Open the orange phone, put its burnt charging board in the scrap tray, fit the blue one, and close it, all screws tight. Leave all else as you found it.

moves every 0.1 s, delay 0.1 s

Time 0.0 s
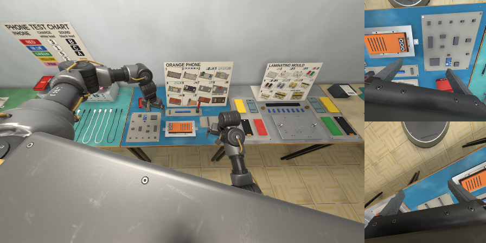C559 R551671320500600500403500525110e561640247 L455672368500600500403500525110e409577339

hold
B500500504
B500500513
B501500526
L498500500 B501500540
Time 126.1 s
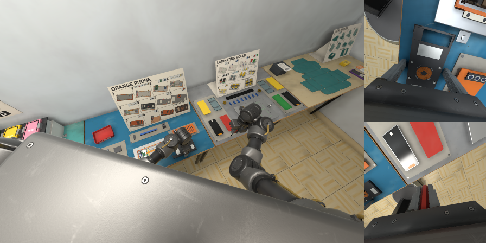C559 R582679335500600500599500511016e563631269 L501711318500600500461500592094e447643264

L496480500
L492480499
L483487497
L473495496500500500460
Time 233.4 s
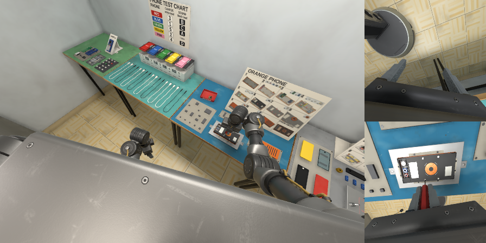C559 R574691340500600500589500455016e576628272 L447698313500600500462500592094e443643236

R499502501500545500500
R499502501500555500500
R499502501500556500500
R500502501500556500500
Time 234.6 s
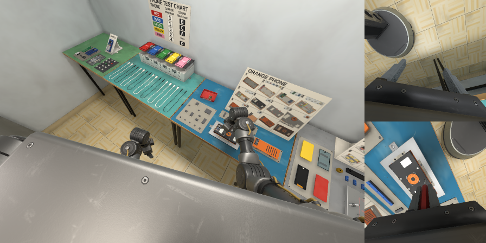C559 R574691341500600500415500448016e568634264 L447698313500600500462500592094e443643236

R501502500500556500500
R501502499500557500500
R501502499500557501500
R501502499500557501500
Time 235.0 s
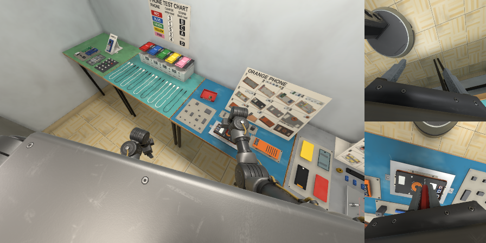C559 R574691341500600500403500525016e567633264 L447698313500600500462500592094e443643236

R500502499500556500500e493495508
R500502499500556500500
R500502498500556500500
R500502498500556501500
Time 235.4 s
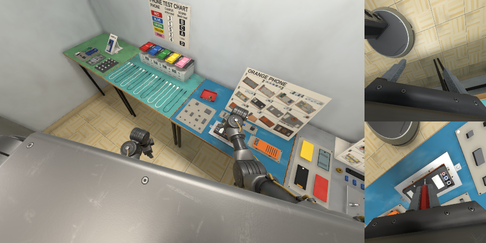C559 R574691341500600500451500587016e565632267 L447698313500600500462500592094e443643236

R500502498500557500500
R499502498500557501500
R499502498500552500500
R499499499500529500500
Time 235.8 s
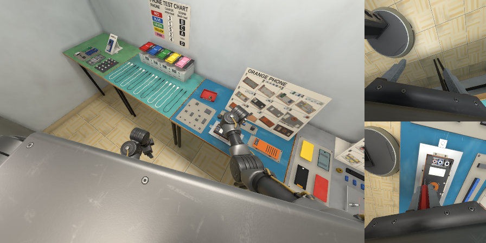C559 R574691341500600500529500596016e562629272 L447698313500600500462500592094e443643236

R500496500500502501500
R500495500500475501500
R500496500501457500500
R500499500501449500500
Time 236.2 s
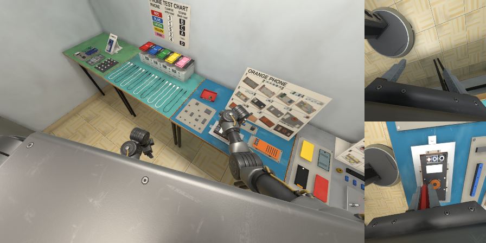C559 R574690340500600500538500592016e562628273 L447698312500600500462500592094e443643236

R500500501500447500500
R500500501500447500500
R499500502500447501500
R499500501500448501500
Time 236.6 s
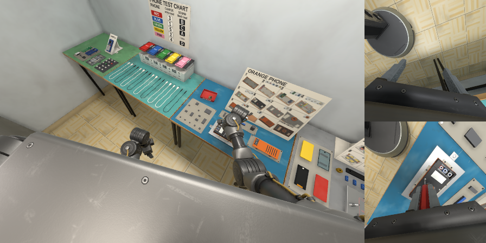C559 R574690341501600500463500593016e565631268 L447698312500600500462500592094e443643236

R499500500500448500500
R499499500501448500500
R499500500500447500500
R499500500500447500500
